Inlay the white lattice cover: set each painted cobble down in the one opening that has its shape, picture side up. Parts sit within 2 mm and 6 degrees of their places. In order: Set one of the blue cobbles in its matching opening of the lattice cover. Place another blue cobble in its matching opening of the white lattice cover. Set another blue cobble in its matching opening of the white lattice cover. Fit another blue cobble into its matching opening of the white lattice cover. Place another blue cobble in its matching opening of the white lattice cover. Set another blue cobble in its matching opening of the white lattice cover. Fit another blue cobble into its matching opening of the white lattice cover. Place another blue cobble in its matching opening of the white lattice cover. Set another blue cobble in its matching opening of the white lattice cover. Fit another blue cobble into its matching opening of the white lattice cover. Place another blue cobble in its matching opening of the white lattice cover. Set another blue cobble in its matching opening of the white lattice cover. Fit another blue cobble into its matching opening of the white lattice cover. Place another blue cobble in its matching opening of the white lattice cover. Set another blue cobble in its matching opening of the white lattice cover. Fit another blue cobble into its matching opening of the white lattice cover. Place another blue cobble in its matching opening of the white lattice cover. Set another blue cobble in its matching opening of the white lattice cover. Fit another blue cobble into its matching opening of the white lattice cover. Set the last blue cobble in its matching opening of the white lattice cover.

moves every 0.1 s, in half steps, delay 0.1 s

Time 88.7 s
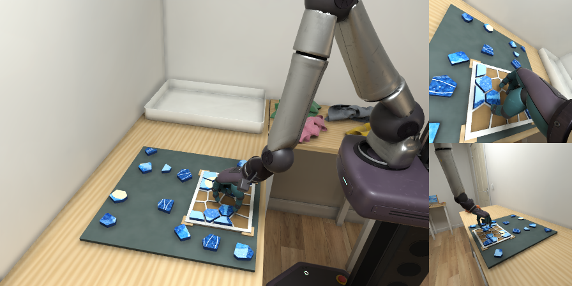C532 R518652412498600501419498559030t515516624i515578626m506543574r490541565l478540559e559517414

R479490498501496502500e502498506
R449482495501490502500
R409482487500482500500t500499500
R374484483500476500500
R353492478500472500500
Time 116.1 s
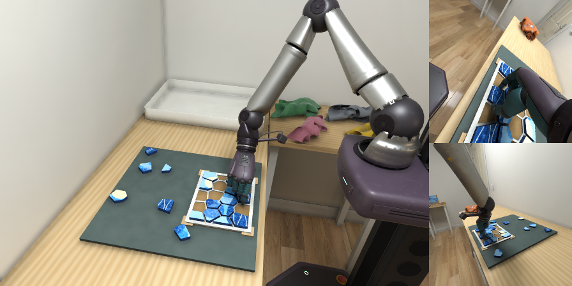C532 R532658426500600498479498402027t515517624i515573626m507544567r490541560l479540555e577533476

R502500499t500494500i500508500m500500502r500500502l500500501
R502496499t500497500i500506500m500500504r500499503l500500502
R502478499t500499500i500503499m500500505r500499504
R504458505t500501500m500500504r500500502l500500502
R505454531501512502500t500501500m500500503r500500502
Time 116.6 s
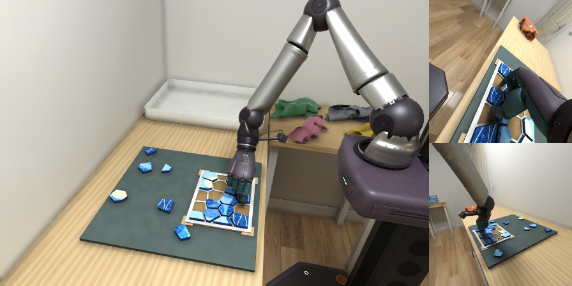C532 R532657426500600498479498402035t515512624i515581626m507544571r490540563l478540556e578532476

R507462564501526502500r500500502l500500502
R510476609500544500500
R512486642498556501500i500499500e583488529
R514496663500564500500l501499501
R516504664500566500500
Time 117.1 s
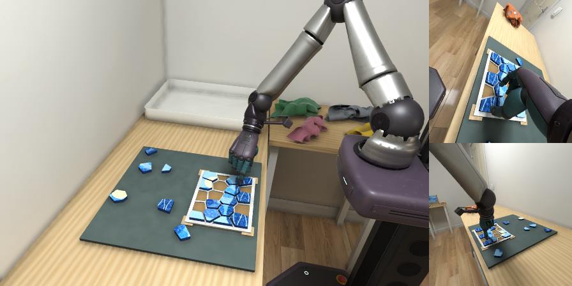C532 R534649446498600498454497411034t515513624i515580625m507544574r490540566l478540559e591526477

R515520643500558500500
R512534612500546500500
R509530567
R504516532502512499500
hold
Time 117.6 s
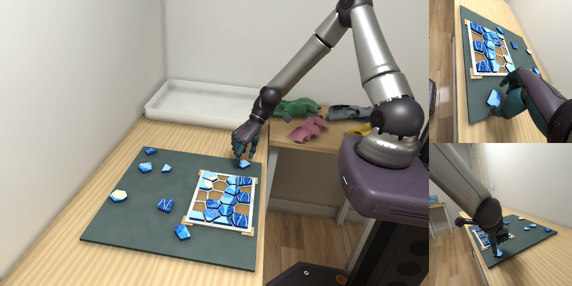C532 R536654471498600498426497433034t515513624i515580625m507544574r490540566l479539559e603530485

hold
R502498496501500502500
hold
hold
R500510497
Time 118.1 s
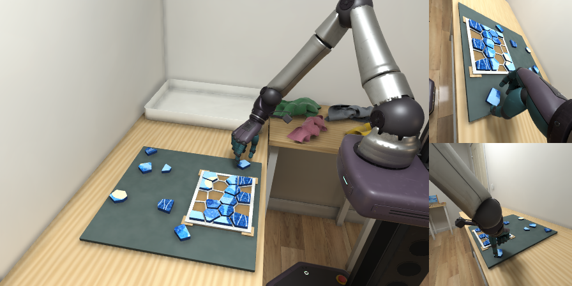C532 R536654472498600499426498433034t515513624i515580625m507544574r490540566l479539559e603530485

R499520498
R499526498
R502524499
hold
hold
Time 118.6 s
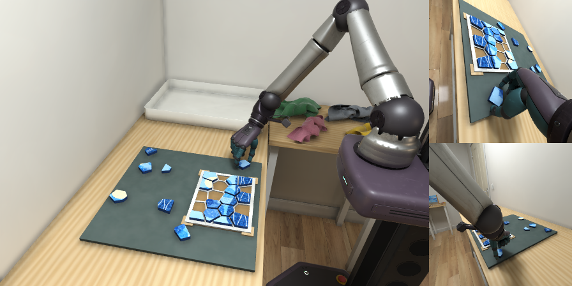C532 R536659472498600498426497433034t515513624i515580625m507544574r490540566l479539559e603534487

R502500499
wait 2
Rt500505500i500495500
hold
Rt500505500i500495500
Rt500504500i500496500
Rt500504500i500496500
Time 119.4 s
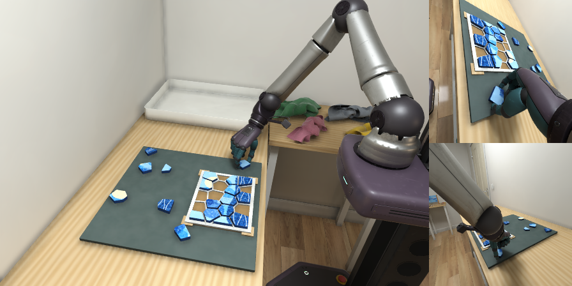C532 R536659472498600499426497433026t515518625i515574625m507544574r490540566l479539559e603534488

R502494499t500501500i500499500
R502472499t500504499i500496499m500500498r500501498l500500498
R500450497500502500500m500500497r500500497
R492446486502514499500t500506499i500495499m500500497r500500497l500500497
R482458471502532499500i501495500m500500497r500500497
R465474449502560496500m500500497l500501498
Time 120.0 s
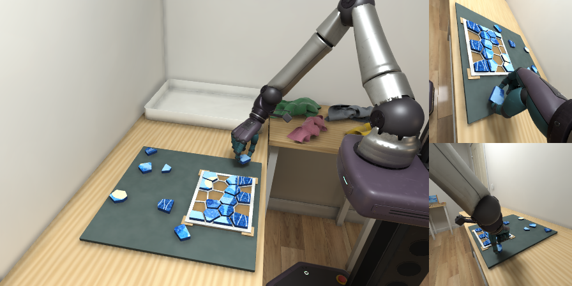C532 R535652471498600499423498437025t515519624i515573625m507544571r490540563l479539557e604529484

R456484433502582496500m500500497r500501498
R451492422502596493500
R451496419501602492500e493558542
R450498418500602493500e460578547
R448498419500602493500e416580531
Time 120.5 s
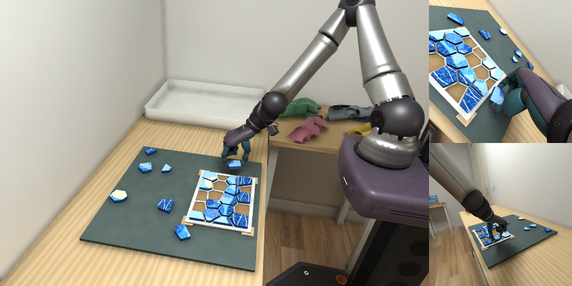C532 R526650458502600500401502487024t515519624i515573626m507544568r490541561l478540555e604529484

R447496420501602494500e372566501
R446498418500604493500e346554471
R446498418498604494500e340546446
R446500418496604495500e345546430
R447498420496602495500e357548419
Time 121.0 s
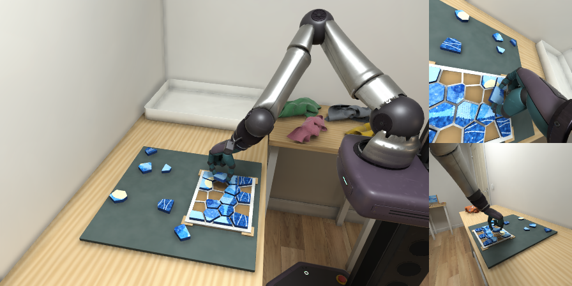C532 R513649439506600494426508566024t515519624i515573626m507544568r490541561l478540555e579543484

R448500419496602495500e371554418
R448502419495602496500
R451508422495600496500
R460518435496584498500
R471528450497562500500
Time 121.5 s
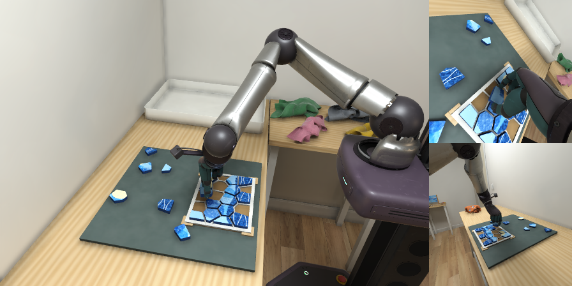C532 R501650421501599487492513599024t515519624i515573626m507544568r490541561l478540555e552555467

R484524472498536501500
hold
hold
hold
hold
hold
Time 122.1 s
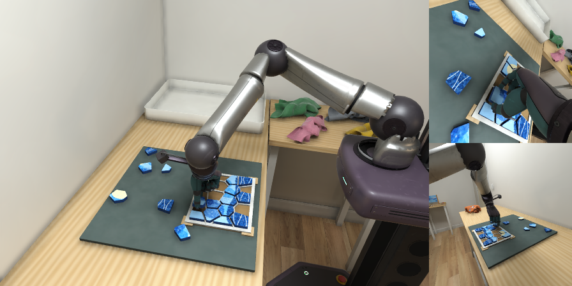C532 R498654416498599486514514598024t515519624i515573626m507544568r490541561l478540555e545561459

Rt501505500i500495499r500501499l501500499
R501498502
hold
hold
R502502503
R504506505
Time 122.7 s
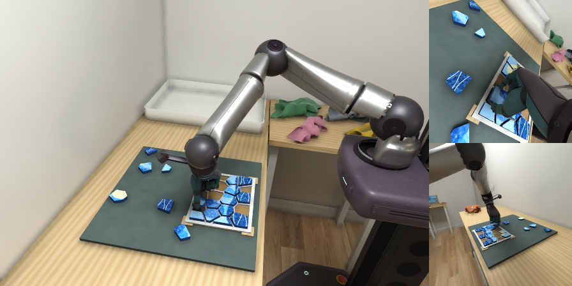C532 R498654416498599486514514598025t515519625i515573625m507544568r490542560l479540554e545561459

R504510505
R502512503
R503512500
R502510499
hold
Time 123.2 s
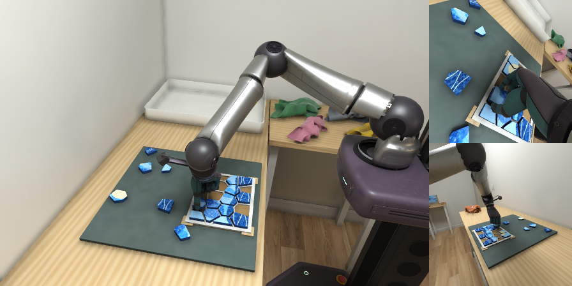C532 R498656417498599486514514598025t515519625i515573625m507544568r490542560l479540554e545562460

hold
hold
Rt500504499i500497499
Rt500501500i500499500
Rt500499500i500501500
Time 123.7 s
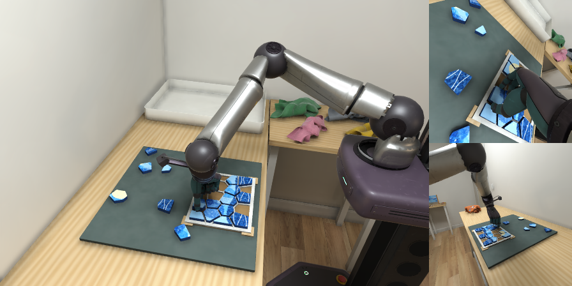C532 R498657417498599486514514598025t515519625i515573625m507544568r490542560l479540554e544562459

Rt500497500i500503500
Rt500496500i500504500
hold
Rm500500503r500500502l500500502
R501496502m500500505r500500503l500499504
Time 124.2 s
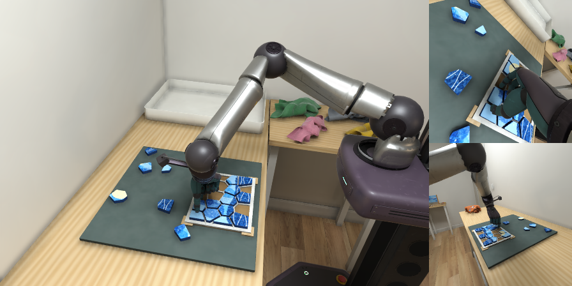C532 R498657417498599486514514598031t515515625i515578625m507544568r490542560l479540554e544562459

R501482502t500501500m500500505r500500503l500499504
R501468502
R503470500m500500502r500500502l500500502
hold
hold
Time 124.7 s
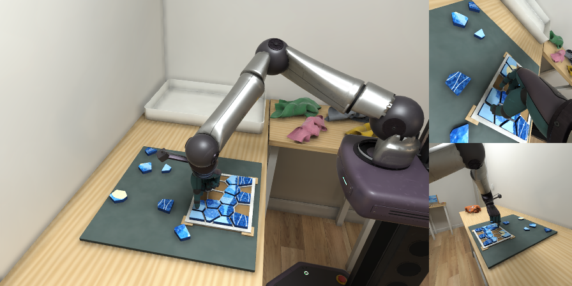C532 R498653417498599486514514598031t515515625i515578625m507543574r490541564l479539559e545560460

Rr500499501
hold
R502496499500504500500t500505499i501496500r500499501
R497490485502516499500m500500499l500500499e488508484
R488482467506534498500i500497500m499500500l501500500e473516460
R477482438512560496500t500503500i500497500
R468486415515584494500t500498500i500501500m500500501e439526376
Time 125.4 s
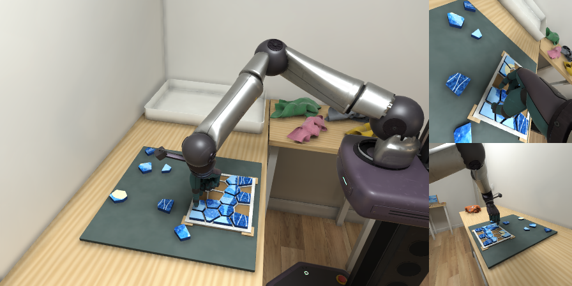C532 R498652416498599487519513597025t515519624i515574625m507544574r490540566l478539559e544561457

R464496400516598491500t500503500i500496500m500500499r500500499l500500499e441522348
R461504399515598489500t500499500i499500500m500500501r499500500l499500500e451530340
R468518415512584489500e464548363
R474530437509562491500i500501500m500500501r500500501l500500501e478562398
R485526466504536495500e489546441
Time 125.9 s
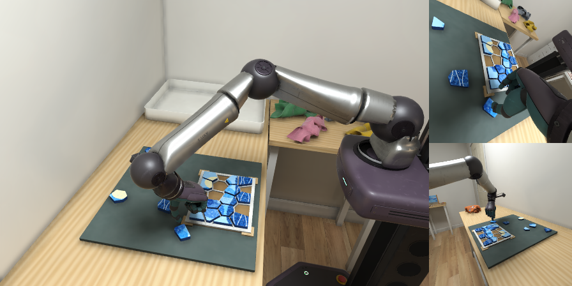C532 R490651395501600500578499563023t515520624i515573625m506543574r490540566l478539559e532567428

hold
hold
R503500500
hold
R501500502500502500500
